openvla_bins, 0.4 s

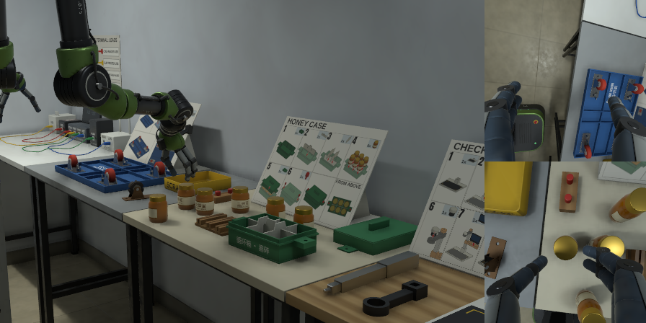R -184 35 1878, 24 88 42, 74 12 -66, 53, tips 0 -36 146, 12 34 146, -12 34 147. L -821 -176 2272, 2 91 42, 76 -29 59, 126, tips 0 75 145, 12 -74 147, -12 -74 147. Base. Camera 507, 0 -98 -19

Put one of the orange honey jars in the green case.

129 130 130 128 129 127 108 128 128 128 128 128 128 128 128 128 128 128 128 128 128 128 255 128 128 128 128 128 128 128 128 128 128 128 128
